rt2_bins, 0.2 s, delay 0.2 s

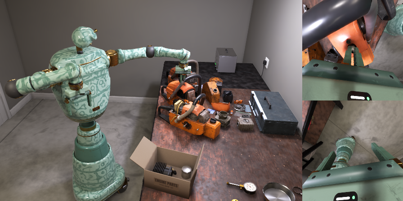R 400 -251 1214, 0 0 -100, 0 -100 0, 110. L 438 588 1086, 1 0 -100, -81 -58 -1, 8. Camera 1455 -810 1897, -60 63 -49, 72 69 -1

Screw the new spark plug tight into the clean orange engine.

0 128 128 128 128 128 128 0 128 128 128 127 129 43 254
